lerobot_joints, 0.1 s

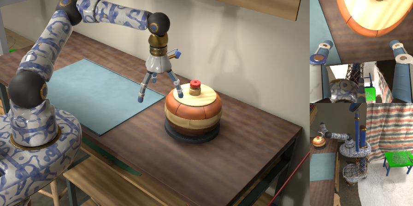R joints -33 66 -95 106 66 87 53, 475 -167 209, 1 -1 -100, -60 -80 0, 142, tips 0 -82 146, 71 41 147, -71 41 147. Torso joints 579. Base. Camera -409 -944 918, 63 56 -54, 67 -74 1
{"j1.pos": -33.1, "j2.pos": 65.8, "j3.pos": -95.1, "j4.pos": 106.0, "j5.pos": 66.3, "j6.pos": 87.1, "j7.pos": 53.1, "grip.pos": 100, "thumb_x.pos": 0.0, "thumb_y.pos": -81.8, "thumb_z.pos": 146.5, "index_x.pos": 71.2, "index_y.pos": 40.9, "index_z.pos": 146.6, "middle_x.pos": -70.9, "middle_y.pos": 41.0, "middle_z.pos": 146.8, "t1.pos": 579.3, "forward.pos": 0.0, "left.pos": 0.0, "turn_left.pos": 0.0}

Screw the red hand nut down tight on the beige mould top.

{"j1.pos": -33.7, "j2.pos": 65.7, "j3.pos": -95.5, "j4.pos": 106.8, "j5.pos": 65.8, "j6.pos": 87.3, "j7.pos": 53.0, "grip.pos": 100, "thumb_x.pos": 0.0, "thumb_y.pos": -81.9, "thumb_z.pos": 146.3, "index_x.pos": 71.1, "index_y.pos": 41.1, "index_z.pos": 146.7, "middle_x.pos": -70.8, "middle_y.pos": 40.9, "middle_z.pos": 146.9, "t1.pos": 578.8, "forward.pos": -0.1, "left.pos": 0.1, "turn_left.pos": 0.0}
